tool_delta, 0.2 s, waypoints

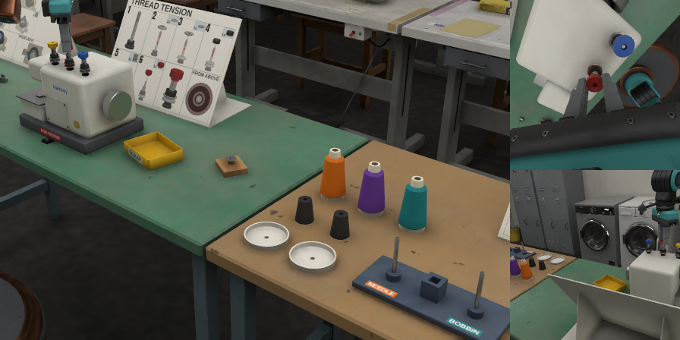R -461 566 1697, 0 100 0, 15 0 -99, 22. Camera 819, 0 47 88, 100 0 0

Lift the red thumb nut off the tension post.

R500500500499500468478
